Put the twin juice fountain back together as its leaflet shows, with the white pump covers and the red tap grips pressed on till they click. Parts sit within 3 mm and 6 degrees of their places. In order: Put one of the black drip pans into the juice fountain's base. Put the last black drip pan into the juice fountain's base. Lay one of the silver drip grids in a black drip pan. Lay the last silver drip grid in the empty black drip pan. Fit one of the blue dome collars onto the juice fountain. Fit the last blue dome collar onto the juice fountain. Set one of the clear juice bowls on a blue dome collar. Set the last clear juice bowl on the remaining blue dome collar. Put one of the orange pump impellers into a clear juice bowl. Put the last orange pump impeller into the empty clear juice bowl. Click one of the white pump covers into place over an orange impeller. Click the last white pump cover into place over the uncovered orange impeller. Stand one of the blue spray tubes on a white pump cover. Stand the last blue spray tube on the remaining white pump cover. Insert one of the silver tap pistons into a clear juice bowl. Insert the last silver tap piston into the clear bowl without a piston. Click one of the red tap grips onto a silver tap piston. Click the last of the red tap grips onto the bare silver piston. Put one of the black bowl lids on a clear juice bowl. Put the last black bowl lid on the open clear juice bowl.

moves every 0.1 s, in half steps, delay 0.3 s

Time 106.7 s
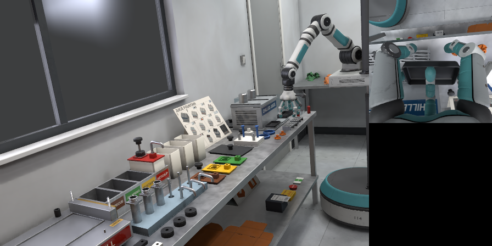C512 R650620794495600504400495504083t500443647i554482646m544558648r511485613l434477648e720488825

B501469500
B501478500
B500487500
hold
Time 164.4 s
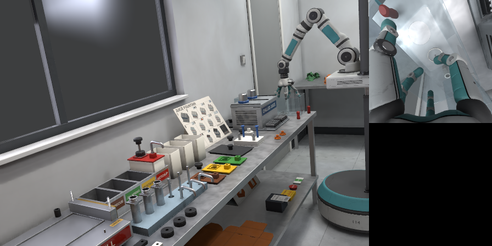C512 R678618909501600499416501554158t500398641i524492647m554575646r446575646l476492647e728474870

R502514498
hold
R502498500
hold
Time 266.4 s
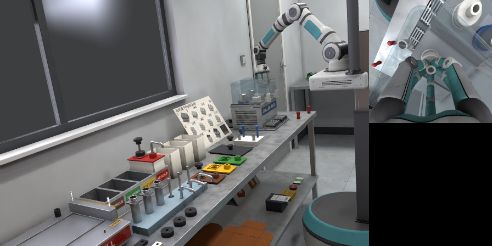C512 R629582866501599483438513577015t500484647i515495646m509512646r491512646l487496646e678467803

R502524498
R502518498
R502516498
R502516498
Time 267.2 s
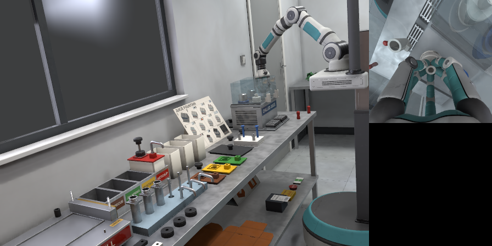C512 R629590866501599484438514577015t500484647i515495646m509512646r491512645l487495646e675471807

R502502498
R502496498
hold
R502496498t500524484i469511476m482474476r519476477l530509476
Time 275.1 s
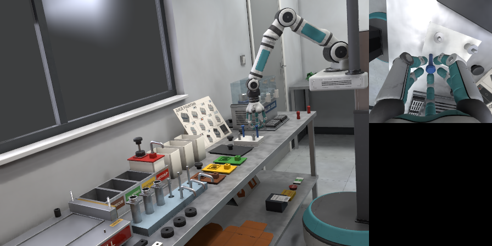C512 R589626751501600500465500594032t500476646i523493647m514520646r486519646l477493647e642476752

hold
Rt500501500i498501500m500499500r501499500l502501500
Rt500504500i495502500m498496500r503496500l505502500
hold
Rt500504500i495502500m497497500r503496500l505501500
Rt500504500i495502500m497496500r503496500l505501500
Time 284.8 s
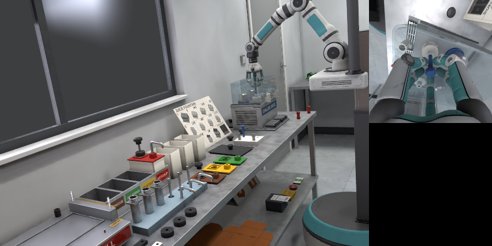C512 R608574835500600502465498594027t500478646i521493647m513518646r487517646l479493647e676456781

hold
hold
R502476500t500498500i501500500m501501500r499501501l499499500
R502454498t500497500i502499500m502502500r498502501l498499500
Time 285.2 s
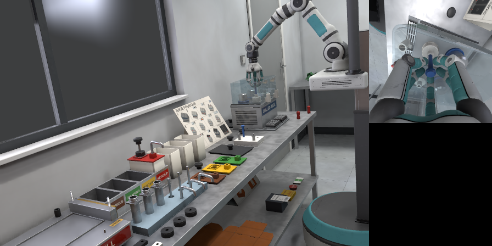C512 R608574835500600502465498594027t500479647i521493647m513517646r487517646l479494647e676456781

R502440494
R496438486t500499500
R483450462
R468468439
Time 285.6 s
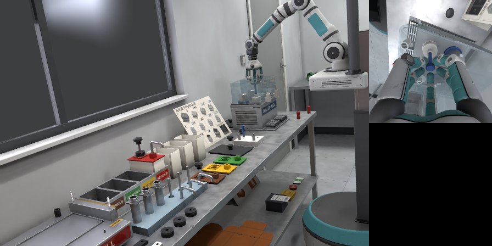C512 R608568835500600502465498594030t500477647i522493647m513518646r486518647l478493647e677455780

R458480417
R449486403
R447500395
R449518397
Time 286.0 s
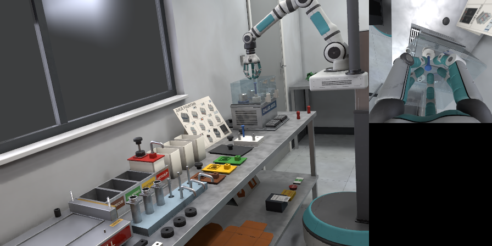C512 R602558825500600502465498594032t500476647i522492647m514519646r486519647l478493647e680452774

R453542405
R456560413
R460574419496500502500
R464582425
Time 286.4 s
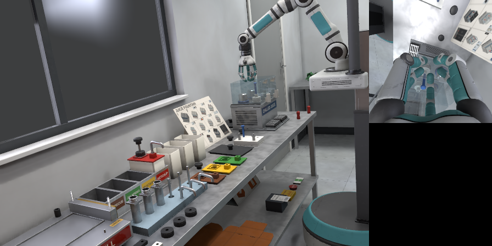C512 R591560802500600502465498594032t500476647i523492647m514519646r486519647l478493647e676452768

R468590433
R468594437
R470596441
R472596441
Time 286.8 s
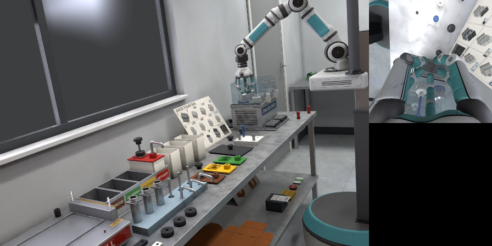C512 R581578785500600501465499594032t500476647i523492647m514519646r486519647l478493647e665457765

R472590445498498500500
R475582449
R483562460
R489540474
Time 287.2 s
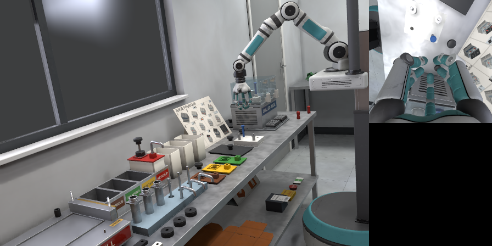C512 R574599771500600501465499594032t500476647i523492647m514519646r486519647l478493647e652467761

R496518488
hold
hold
hold
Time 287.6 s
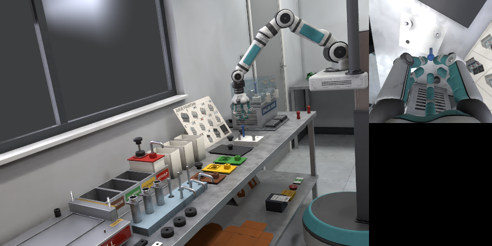C512 R570611764501600500464500593032t500476647i523492647m514519646r486519647l478493647e643476758

hold
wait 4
R504516500
R504534500
R502552502
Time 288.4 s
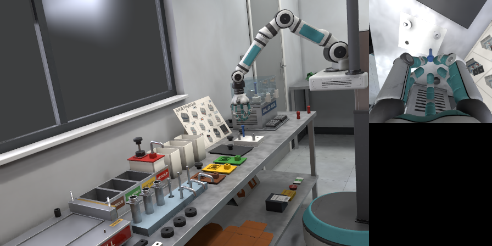C512 R570612764500600500464500593032t500476647i523492647m514519646r486519647l478493647e642477758

R500556502
R504548500
R504530500
R504514500
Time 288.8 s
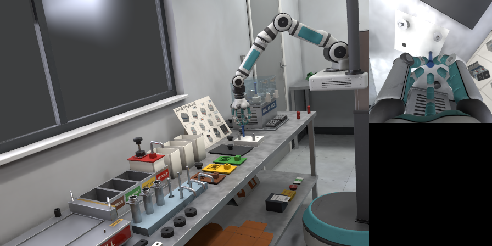C512 R570620764501600500464500593032t500476647i523492647m514519646r486519647l478493647e639481758

hold
hold
Rt500502500i498501500m499499500r502498500l503501500
Rt500505500i494502500m497496500r504495500l506502500
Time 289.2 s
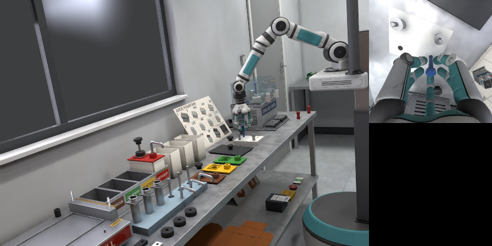C512 R570627764500600500464500593032t500476647i523492647m514519646r486519647l478493647e636486759

Rt500505500
Rt500505500i494502499m497496500r504495499l506502499
Rt500505500i494502499m497496500r504495499l506502499
Rt500505500i494502500m497496500r504495500l506502500
Rt500505500i495502500m497496500r503496500
Rt500505500i495502500m497496500r503496500l504501500
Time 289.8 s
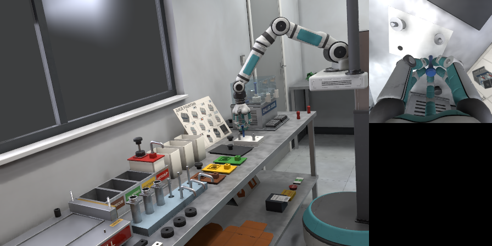C512 R570627764500600500464500593021t500482647i517494647m512516647r490514647l484495647e636486759

Rt500504500m497496500
Rt500502499i496501498m498498499r502497498l504501498
Rt500505496i490503494m495494495r506492494l510503494
Rt500509493i485505490m492489491r509487490l515505490
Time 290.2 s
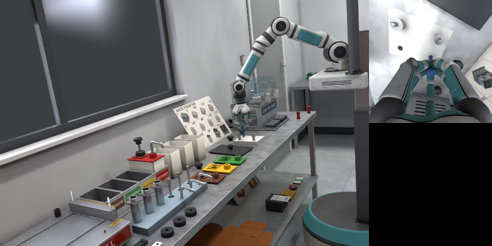C512 R570626764500600500464500593012t500487647i512496647m509512647r492511647l488496647e636486759

Rt500510494i485505490r509487490l515505490
Ri485505490
hold
hold
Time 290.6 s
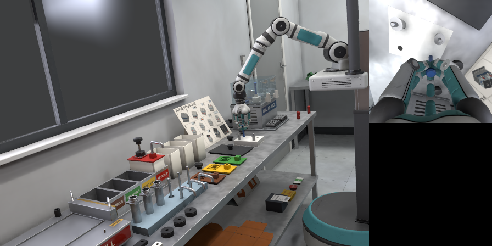C512 R570627764500600500464500593008t500488646i511496647m507510646r493510647l489496646e636486759

R502476500
R502452502
R506430510
R515418520
R525406537
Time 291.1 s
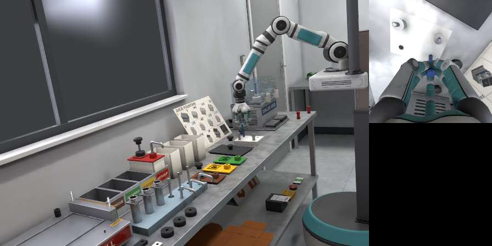C512 R570623764500600500464500593007t500489646i511496646m507510646r493509646l490497646e637485759

R533402553
R538398561
R538396563
R538396563
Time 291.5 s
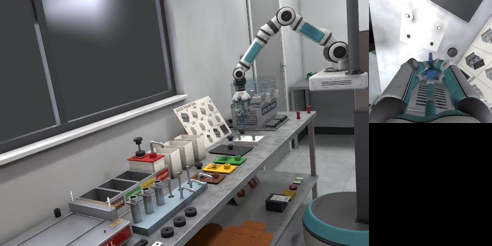C512 R573605770500600500464500593007t500489646i511496646m507510646r493509646l490497646e645473760

R538398561
R536398561
R538398563
R538396563
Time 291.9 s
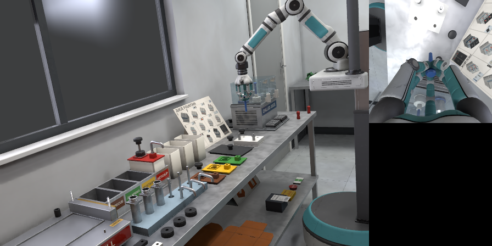C512 R582580785499600500464500593007t500489646i511496646m507510646r493509646l490497646e663458765

R538396563
R540400565
R540404569
R544414577
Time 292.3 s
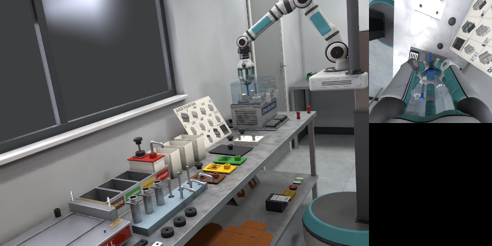C512 R589561797500600500464500593007t500489646i511496646m507510646r493509646l490497646e674453766

R550424587
R557440594500502500500
R559454598
R561474602
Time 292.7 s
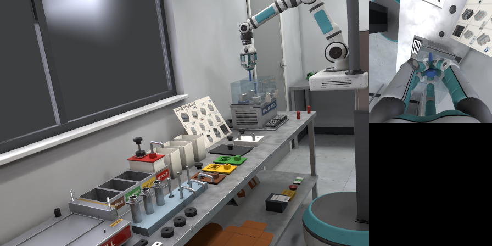C512 R598541812500600500464500593007t500489646i511496646m507510646r493509646l490497646e684449767

R563490606
R565506608
R563516606
R563520604
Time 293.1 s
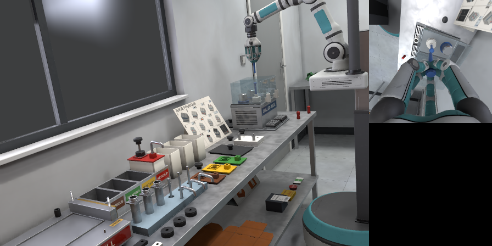C512 R610533834499600499465500594007t500489646i511496646m507510646r493509646l490497646e688448771

R561520600
R550526583
R538534561t500508495i485505490m493490492r510488490l514505491
R521554533
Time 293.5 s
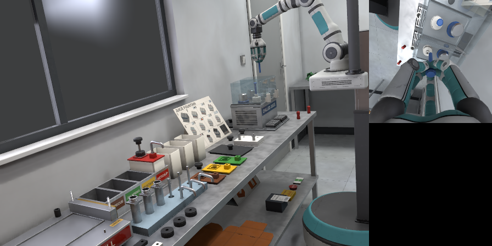C512 R624537858500600499465501594007t500489646i511496646m507510646r493509646l490497646e688451780

R510576514
R504590502
R502590498
R502572498
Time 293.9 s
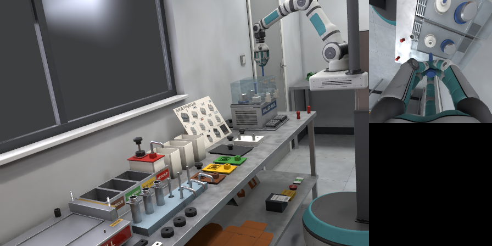C512 R630547869500600499465501594007t500489645i511496646m507510645r494509646l490497646e687455789

R502550498
R502524498
hold
hold
